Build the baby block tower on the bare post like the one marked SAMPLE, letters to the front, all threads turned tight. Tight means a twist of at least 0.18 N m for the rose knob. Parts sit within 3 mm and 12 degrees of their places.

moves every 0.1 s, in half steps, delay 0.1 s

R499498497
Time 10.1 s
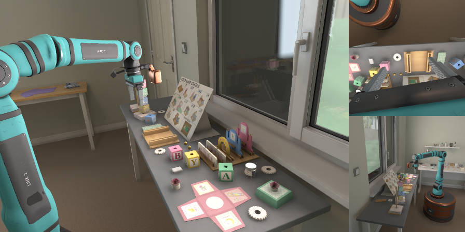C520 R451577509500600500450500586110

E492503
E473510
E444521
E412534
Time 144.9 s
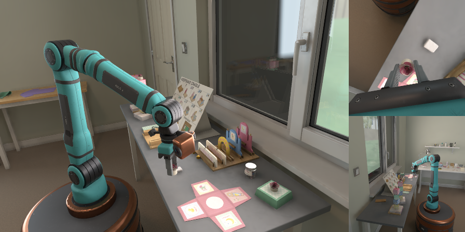C520 R490624436500600499537501593036

R445436635502424499500
R443444644502418500500
R442448648502416500500
R438452649502414500500
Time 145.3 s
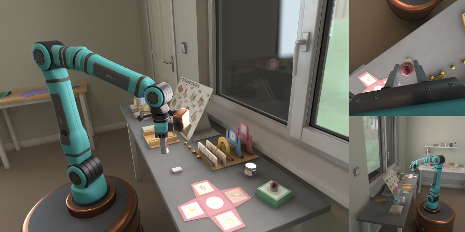C520 R482613458500600499494501600036

R438454650502414500500
R438454652502414500500
R440454650502414501500
R441456650502414501500
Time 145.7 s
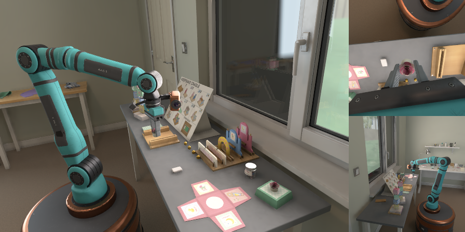C520 R472606483500600499448501585036

R439456649503414502500
R439454651504414501500
R439454650503414500500
R441456648503416501500
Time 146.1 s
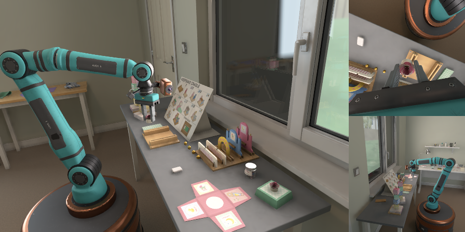C520 R462599507500600499414501551036

R442456646503418501500
R444456645502418501500
R444456645502418502500
R443458644502418502500
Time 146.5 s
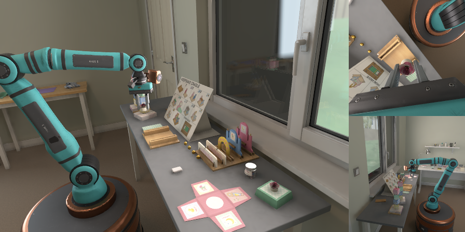C520 R453592531501600499400501506036

R443458643502418502500
R444456645503418503500
R442456647503416503500
R441456649503416504500
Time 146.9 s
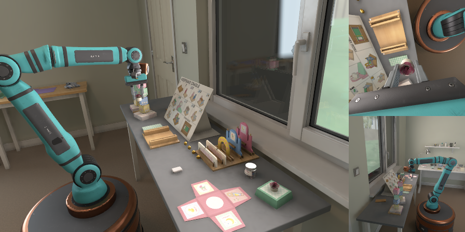C520 R444585555501600499408500460036

R440456651502414501500
R440454654502414501500
R442454654501414501500
R441456655501414502500
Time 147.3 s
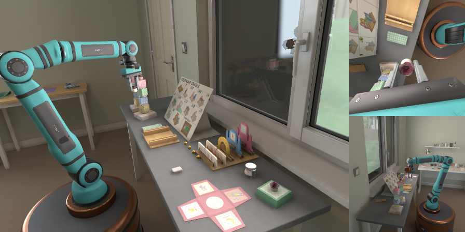C520 R435577579501600499438500422036

R442458654501414502500
R446460656501414502500
R450462656501414502500
R458468661500416502500
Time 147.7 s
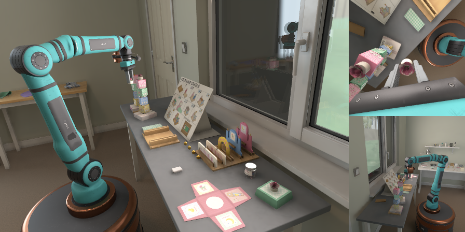C520 R426570604501600499482500402036

R466472664500416502500
R476480667502416502500
R486486668502416502500
R493490662501420502500
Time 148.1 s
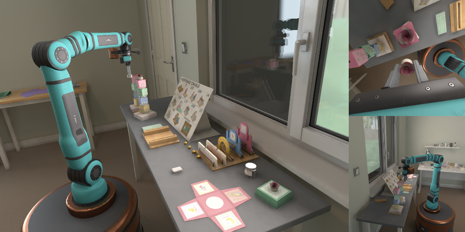C520 R421566631501600500529500404036

R496492651500426500500
R498494631500436500500
R499494609500446500500
R500496581502458501500
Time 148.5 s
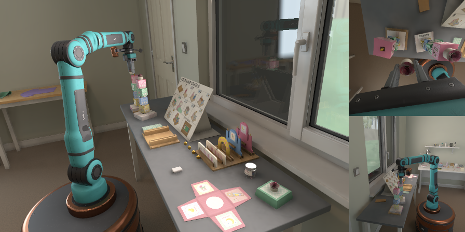C520 R420565655500600499565499424036

R499496558501470501500
R500496534503482500500
R499496517
hold
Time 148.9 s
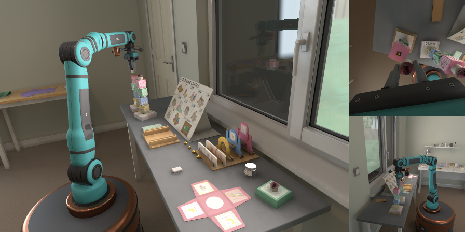C520 R420565665500600500577500436036

hold
R500498497500500500500
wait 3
R499496496
R499496493
hold
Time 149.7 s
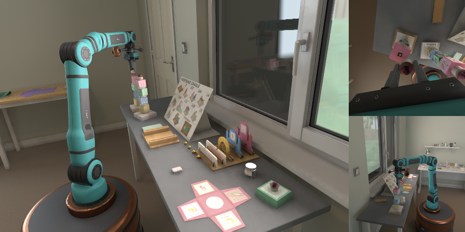C520 R420565666500600500578500437036

hold
hold
R500498513500490500500
R501498527500480500500
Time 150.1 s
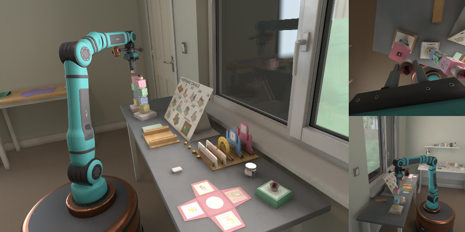C520 R421565665500600500578500437036

R501500537500474500500
R501500539500472500500
R499504527500480500500
R500508514
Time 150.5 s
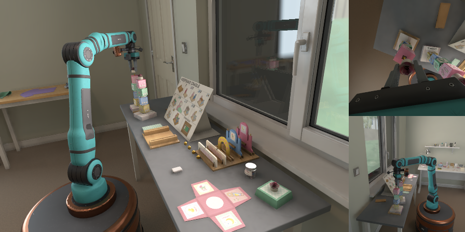C520 R421565671500600500585500447036

R498510501
R499512498
R499512498
R499510498
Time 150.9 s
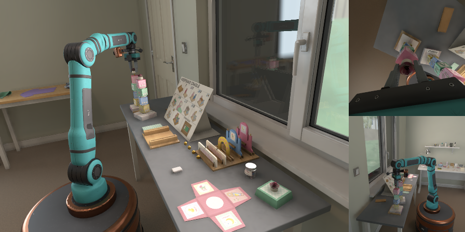C520 R421567672500600500587500451036

R500508496
R500506496
R500504496
hold
